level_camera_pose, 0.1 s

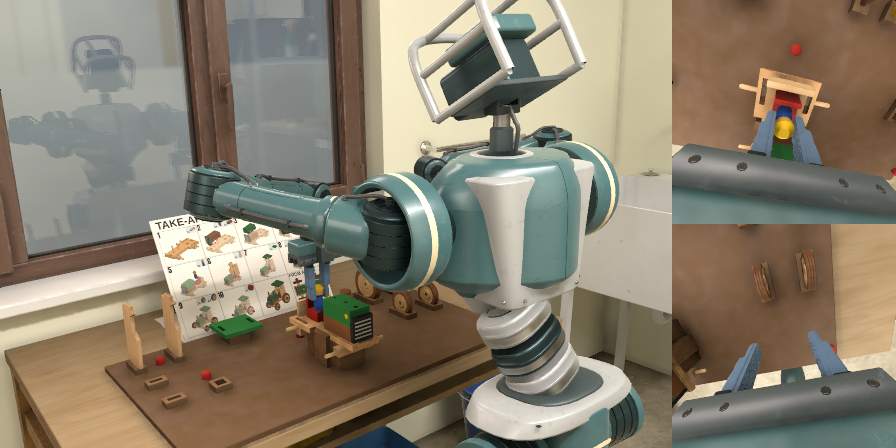R 199 476 1480, -1 100 0, 81 0 59, 62. L -59 497 1351, 0 100 0, 81 0 59, 22. Base. Camera 640, -1 25 97, 100 4 0
R550619620499600500581500559062 L485624588500600500581500559022 B500500500

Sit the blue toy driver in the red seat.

R550619620499600500581501559062 L485624588500600500581500559036
